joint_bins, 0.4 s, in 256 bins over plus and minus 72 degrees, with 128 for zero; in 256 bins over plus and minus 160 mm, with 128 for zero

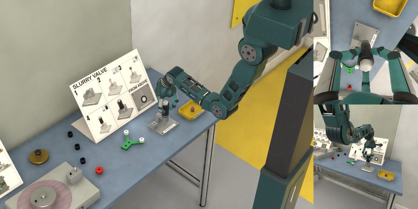R joints 5 12 88 -8 -61 -168, 513 -56 123, 0 0 -100, -96 28 0, 30, tips 0 -23 152, 20 11 152, -21 12 152. Torso joints 835. Base. Camera -454 1200 1497, 48 -59 -65, -78 -63 0

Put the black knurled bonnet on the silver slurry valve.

128 128 124 128 132 129 27 128 128 128 128 128 128 128 128 128 128 128 128 128
